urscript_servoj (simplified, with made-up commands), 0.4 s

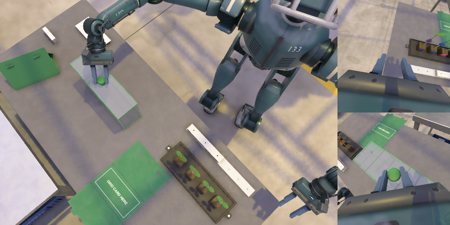R joints 95 76 -85 67 -63 67 -47, 557 -514 198, 59 37 -72, 55 -84 1, 33. L joints 59 62 -45 99 68 -65 -166, 594 329 167, 68 -20 -70, -28 -96 1, 42. Torso joints 334. Base. Camera 778 -52 1160, -25 -16 -95, -53 85 0
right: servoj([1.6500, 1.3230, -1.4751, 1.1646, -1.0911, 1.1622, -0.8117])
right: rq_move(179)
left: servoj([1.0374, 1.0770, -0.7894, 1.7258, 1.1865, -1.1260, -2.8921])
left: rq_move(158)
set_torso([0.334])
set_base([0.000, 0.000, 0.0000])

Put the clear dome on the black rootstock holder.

right: servoj([1.7191, 1.2957, -1.4409, 1.1297, -1.1338, 1.2527, -0.7708])
right: rq_move(254)
set_base([0.000, 0.000, -0.0003])
